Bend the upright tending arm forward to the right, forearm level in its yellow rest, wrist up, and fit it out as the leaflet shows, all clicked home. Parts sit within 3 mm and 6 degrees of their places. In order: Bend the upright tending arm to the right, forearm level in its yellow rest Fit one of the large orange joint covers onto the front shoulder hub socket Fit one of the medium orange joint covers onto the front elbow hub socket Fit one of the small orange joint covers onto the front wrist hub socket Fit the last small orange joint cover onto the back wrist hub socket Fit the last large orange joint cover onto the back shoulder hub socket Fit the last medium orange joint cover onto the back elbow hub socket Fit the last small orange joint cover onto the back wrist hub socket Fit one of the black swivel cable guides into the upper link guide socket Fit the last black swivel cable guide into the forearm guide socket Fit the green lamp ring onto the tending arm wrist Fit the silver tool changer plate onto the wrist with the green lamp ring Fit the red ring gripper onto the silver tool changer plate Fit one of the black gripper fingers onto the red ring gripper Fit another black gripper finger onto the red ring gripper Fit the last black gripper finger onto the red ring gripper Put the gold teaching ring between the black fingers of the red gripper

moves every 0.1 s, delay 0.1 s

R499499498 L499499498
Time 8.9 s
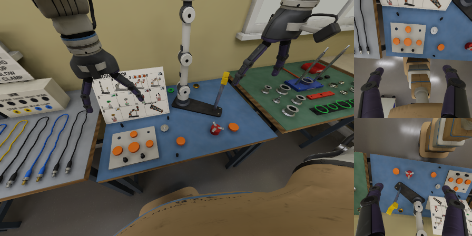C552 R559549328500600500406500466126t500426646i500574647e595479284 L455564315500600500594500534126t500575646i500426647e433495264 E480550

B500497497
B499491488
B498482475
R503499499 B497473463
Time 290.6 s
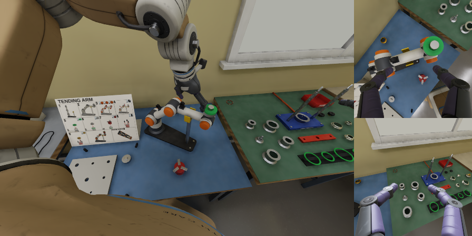C548 R631556311521551583597500476066t500458646i500541647e634516200 L512578336520593532578505437087t500552646i500448647e446498317 E524547

L474525492501480502500e508500499
L474526493500481502500e510501499
L474526493500481502500e510505501
L474526493500480501500
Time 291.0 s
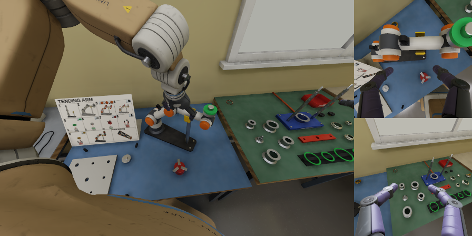C548 R631556311521551583597500476066t500458646i500541647e634516201 L500590334507593536592508462087t500552646i500448647e449499317 E524547

L474526494500480501500
L474525494500481501500
L474525494500481501500e511509503
L473526494500480500500e512507501
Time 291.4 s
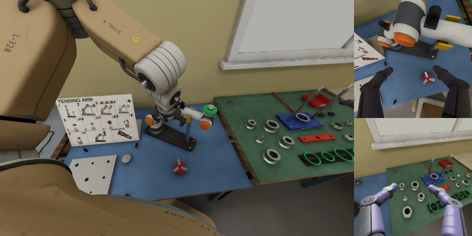C548 R631556311521551583597500476066t500458646i500541647e634516200 L490601331495593537599509490087t500552646i500448647e453504319 E524547

L473525495501480500500
L473525495500480500500
L473525495500481500500
L472525495500481500500
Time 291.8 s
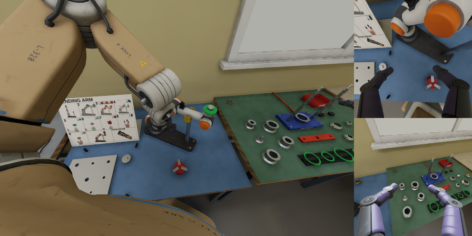C548 R631556311521551583597500476066t500458646i500541647e634516201 L478613330485593534598509520087t500552646i500448647e455511322 E524547

L472525495501480500500
L473524495501481500500
L473524495501481500500
L472525495501481500500
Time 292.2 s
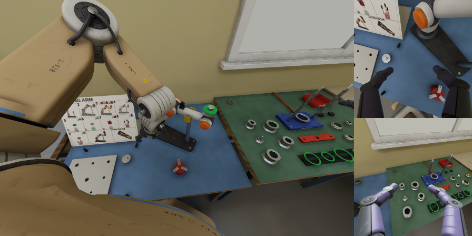C548 R631556311521551583597500476066t500458646i500541647e634516200 L467624328476592529588508547087t500552646i500448647e454520326 E524547

L472524495501480500500
L472523495501480500500
L472523495501481500500
L472523495502481500500
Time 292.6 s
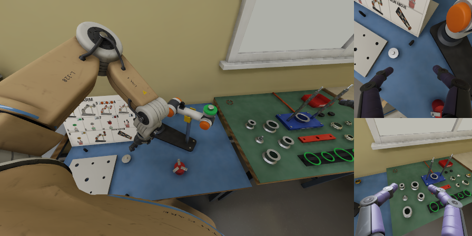C548 R631556311521551583597500476066t500458646i500541647e634516200 L455635325468592522570508571087t500552646i500448647e450530329 E524547

L472523495502480500500
L473522496502481500500
L474521496502481500500e476526503
L473521495503481500500e473527502
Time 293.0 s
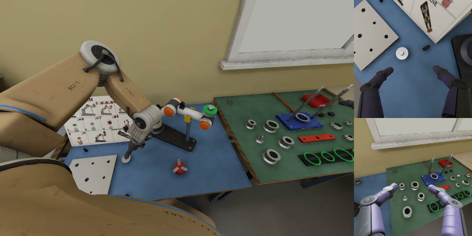C548 R631556311521551583597500476066t500458646i500541647e634516200 L443645324462591514546506588087t500552646i500448647e442540331 E524547

L473520495503482500500
L474519495503482500500
L474518495504482500500e473521497
L480513496503486500500
